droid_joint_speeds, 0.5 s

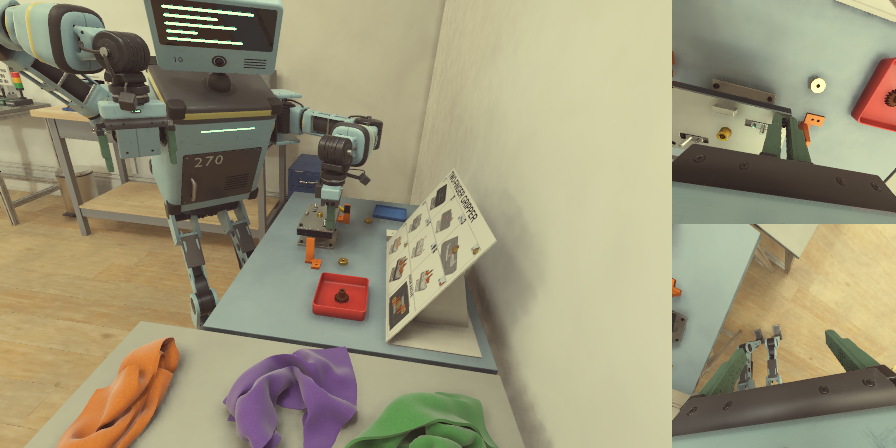R joints 11 135 35 115 133 -81 42, 407 -288 293, 0 0 -100, 0 -100 0, 110. L joints 117 30 -87 93 89 -92 110, 536 129 97, 1 0 -100, 72 -69 1, 8. Torso joints 387. Base. Camera 1218 -417 531, -69 57 -45, 61 79 7

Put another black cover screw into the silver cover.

[0.00, 0.00, 0.00, 0.00, 0.00, 0.00, 0.00, 0.00, -0.02, -0.01, -0.01, -0.01, -0.01, 0.01, -1.50, 1.00, 0.000, 0.000, 0.000, 0.000]
